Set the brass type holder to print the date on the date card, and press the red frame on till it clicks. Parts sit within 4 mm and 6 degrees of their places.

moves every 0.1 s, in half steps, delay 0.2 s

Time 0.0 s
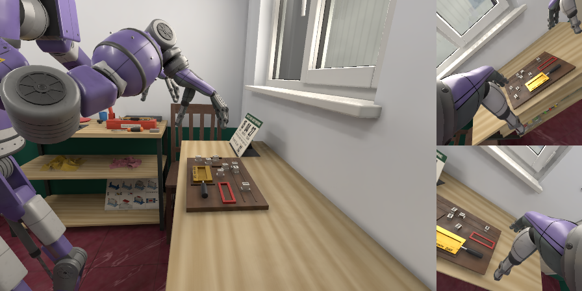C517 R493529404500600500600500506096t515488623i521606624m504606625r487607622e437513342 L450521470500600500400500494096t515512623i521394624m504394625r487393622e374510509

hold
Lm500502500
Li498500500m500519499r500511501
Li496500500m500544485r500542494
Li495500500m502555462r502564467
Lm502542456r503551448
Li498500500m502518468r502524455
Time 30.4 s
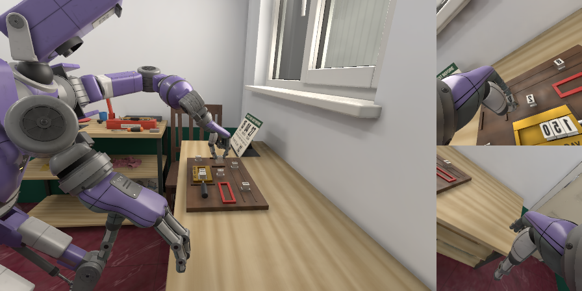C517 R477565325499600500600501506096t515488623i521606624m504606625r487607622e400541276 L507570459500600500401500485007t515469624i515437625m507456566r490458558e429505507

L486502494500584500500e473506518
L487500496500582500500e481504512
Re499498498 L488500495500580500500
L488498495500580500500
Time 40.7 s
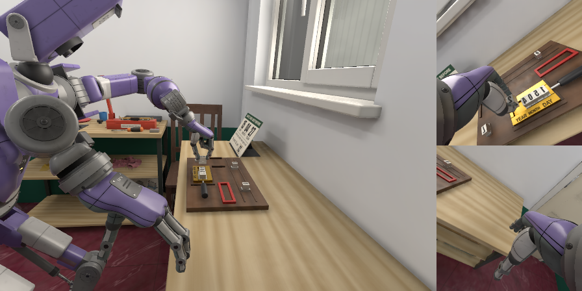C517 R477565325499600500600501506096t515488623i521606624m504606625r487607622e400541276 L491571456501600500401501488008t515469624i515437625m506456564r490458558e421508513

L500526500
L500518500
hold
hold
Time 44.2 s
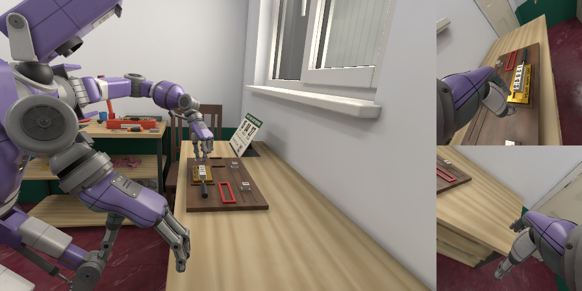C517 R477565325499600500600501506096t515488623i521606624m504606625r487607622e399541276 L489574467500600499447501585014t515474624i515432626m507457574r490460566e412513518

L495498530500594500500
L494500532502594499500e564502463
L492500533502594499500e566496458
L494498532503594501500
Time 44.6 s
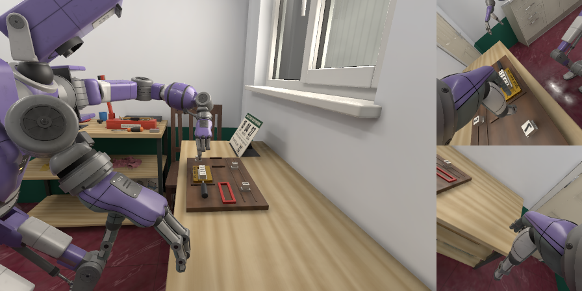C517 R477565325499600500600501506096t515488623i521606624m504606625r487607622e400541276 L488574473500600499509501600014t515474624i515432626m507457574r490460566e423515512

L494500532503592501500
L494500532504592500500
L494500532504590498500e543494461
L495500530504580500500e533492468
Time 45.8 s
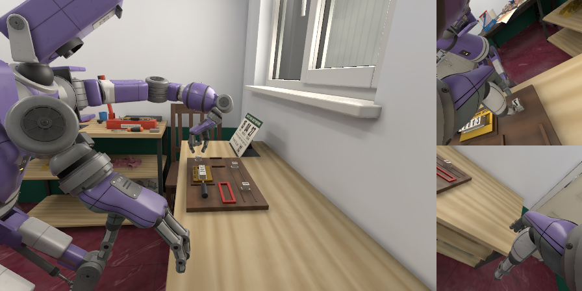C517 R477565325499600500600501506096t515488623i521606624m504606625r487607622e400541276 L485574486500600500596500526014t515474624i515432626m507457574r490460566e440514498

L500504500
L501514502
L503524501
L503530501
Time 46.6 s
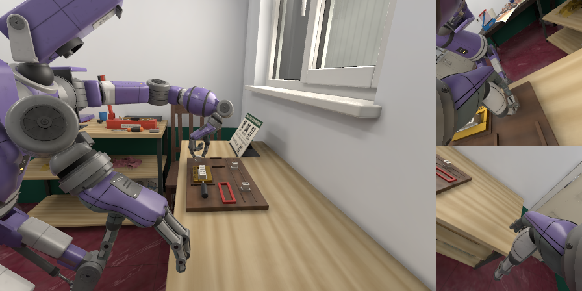C517 R477565325499600500600501506096t515488623i521606624m504606625r487607622e400541276 L485580486500600500596500526012t515473624i516435625m507457574r490460566e441517497

Lt500502501i500497501m500500501r500500501
Lt501496499i501504499m500500499r500500499
Lt501492498i501508498m500500497r500500497
hold
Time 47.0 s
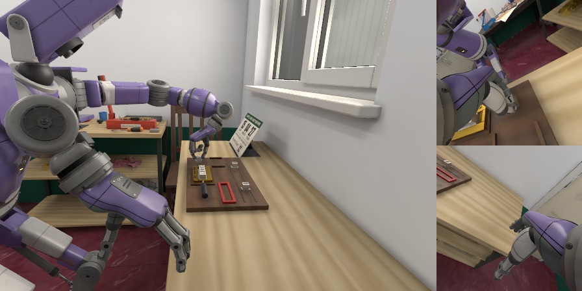C517 R477565325499600500600501506096t515488623i521606624m504606625r487607622e400541276 L486581486500600500596500526010t515471624i515435625m506457574r490460566e441518497

Lm500500497r500500497
Lm500500497r500500497
L500496500m500500497r500500497
L500486500m500500497r500500497
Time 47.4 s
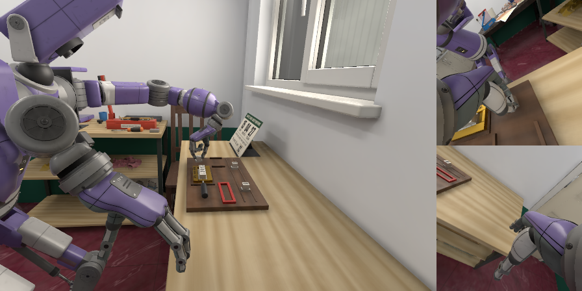C517 R477565325499600500600501506096t515488623i521606624m504606625r487607622e400541276 L486581486500600500596500526007t515470624i515438625m506456570r490460562e441518497

L500474500
L500466500t500493498m500500497r500499498
L499464498500496500500e495478503
L500464496500486500500
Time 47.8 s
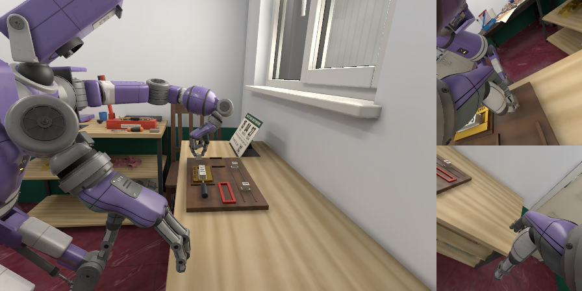C517 R477565325499600500600501506096t515488623i521606624m504606625r487607622e400541276 L486576486500600500596500526007t515470624i515438625m506456567r490459559e441516498

L502472490500470500500m500499499r500499499
L502486486500452500500
L503496483500436500500
L504500478500422500500e466500531
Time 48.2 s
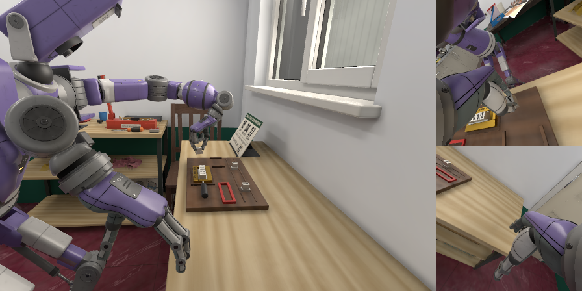C517 R477565325499600500600501506096t515488623i521606624m504606625r487607622e399541276 L486570484500600500589500545007t515469624i515437625m506456565r490458558e439513499

L505500475500414500500e454498539
L505500475497408499500e443496547
L505500475497408499500
L505498475499410498500
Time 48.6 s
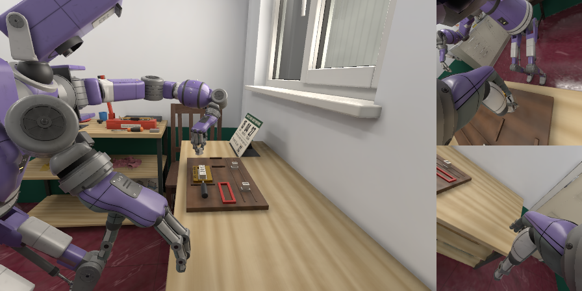C517 R477565325499600500600501506096t515488623i521606624m504606625r487607622e399540276 L487570479500600501547499588008t515469624i515437625m506455565r490458558e431513507

L504500473500408500500
L504500473499410498500
L504500473499410498500e434494533
L504500473499408498500e442488527
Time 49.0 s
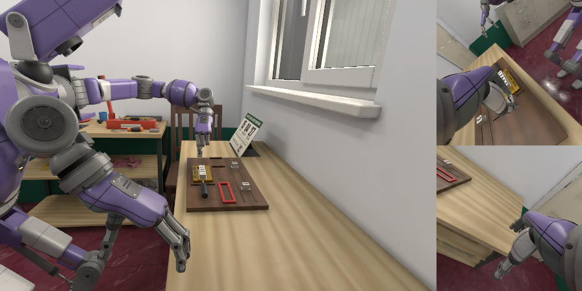C517 R477565325499600500600501506096t515488623i521606624m504606625r487607622e399540276 L488570474499600501484499599008t515469624i515437625m506455565r490458558e417514516

L503500474499412498500e454490521
L504498476499416498500e467492510
L504498476499422498500e484488504
L504500476498424501500e500496500
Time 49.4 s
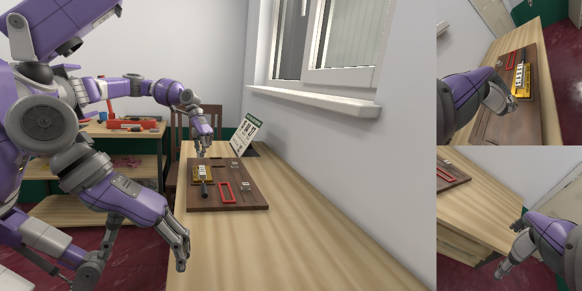C517 R477565325499600500600501506096t515488623i521606624m504606625r487607622e400540276 L489570469500600501428499570007t515469624i515437625m506455565r490458558e408511520

Re500502500 L504500476498424501500e512508496
Re501502502 L505500479499424498500e523514493
L508498480501426497500
L505504484499440498500
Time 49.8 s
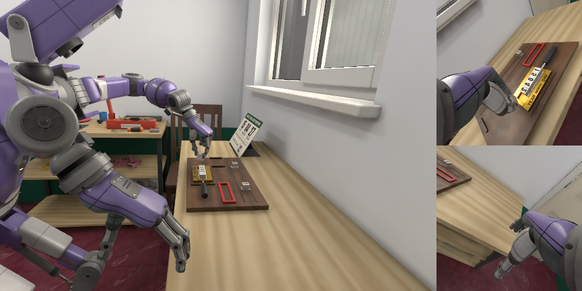C517 R477565325500600500600500506096t515488623i521606624m504606625r487607622e400541276 L489570464499600500403499523007t515469624i515437625m506455565r490458558e410512519

L504512487499454498500
L501522493500472500500
L500526496
L500522500
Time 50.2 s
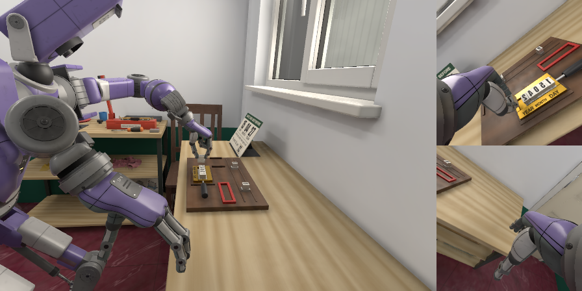C517 R477565325499600500600501506096t515488623i521606624m504606625r487607622e400541276 L490573461500600500401500489007t515469624i515437625m506455565r490458558e417513516

hold
L500502500
hold
hold
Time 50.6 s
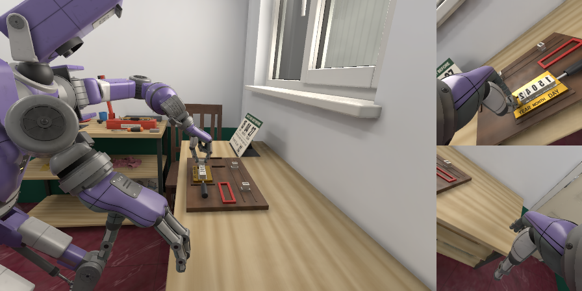C517 R477565325499600500600501506096t515488623i521606624m504606625r487607622e400541276 L490576461500600500401500488007t515469624i515437625m506455565r490458558e417514516

L501502497499500498500
L501502493500498496500
L499502489501498493500
L500504491
L499506494
L501508497
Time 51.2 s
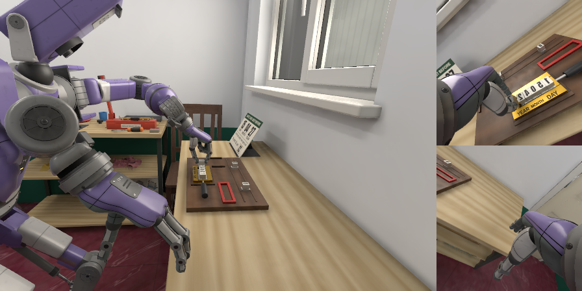C517 R477565325499600500600501506096t515488623i521606624m504606625r487607622e400541276 L490576459504600500401504487007t515469624i515437625m506455565r490458558e418514515

L500510500
L500510500
L500510500
L500508500
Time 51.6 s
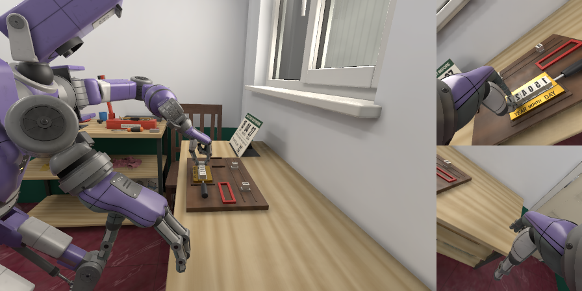C517 R477565325499600500600501506096t515488623i521606624m504606625r487607622e400541276 L490578459504600500401504487007t515469624i515437625m506455565r490458558e419515515

L500506500t501495499
Lt500498500i500502500
Lt500501500i500499500
L500498500t500501500i500499500
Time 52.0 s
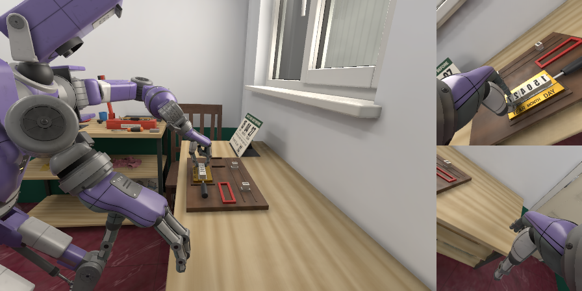C517 R477565325499600500600501506096t515488623i521606624m504606625r487607622e400541276 L490579459504600500401504487008t515469624i515437625m506455565r490458558e419516515

Lt500502500i500498500
Lt500502500i500498500
Lt500502500i500498500
Lt500502500i500498500m500501503r500501503
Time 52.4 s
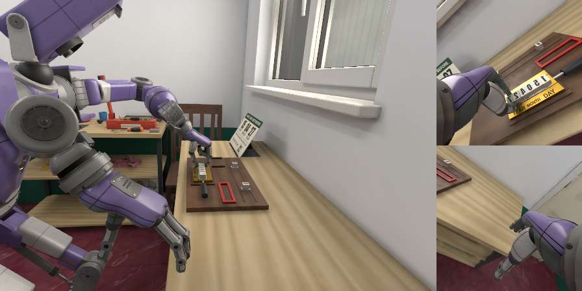C517 R477565325499600500600501506096t515488623i521606624m504606625r487607622e400541276 L490579459504600500401504487011t515471624i515435625m506455565r490458558e419516515

L500488500m500502504r500501505
L500472500i500499500m500500503r500501506
L504472491t501507500i500494500m500500502r500501505e505482497
L511486477t501509500i500491500m500500502
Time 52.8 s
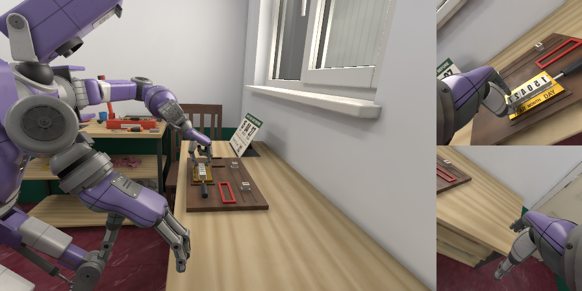C517 R477565325499600500600501506096t515488623i521606624m504606625r487607622e400541276 L490576459504600500401504487013t514473624i515433625m506457568r490459562e418515515

L525496456m500500502
L534500438499500503500m500500505r500500501
L541500421t500502500
L548500409499500503500e582490432
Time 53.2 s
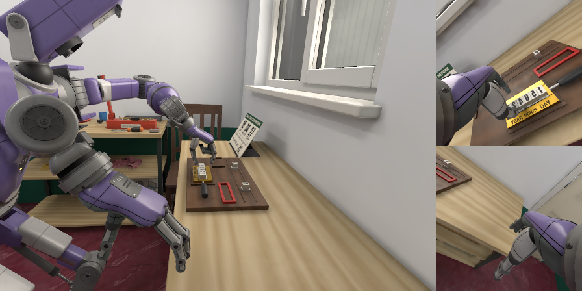C517 R477565325499600500600501506096t515488623i521606624m504606625r487607622e400541276 L495575451503600500401503487026t515482624i515424626m506457571r490460565e427513510

L551500405e581490421
L551498405501500502500e574496416
L546500414e560500423
L541500426500502500500e547498429
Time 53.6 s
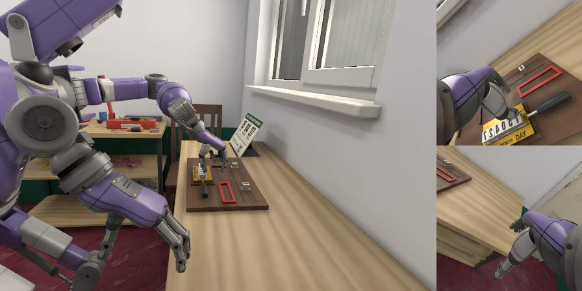C517 R477565325499600500600501506096t515488623i521606624m504606625r487607622e400541276 L505574431501600500401501487027t515483624i515424626m506457574r490460566e444511494

L530506444
L521510458500500500500
L512510479
hold
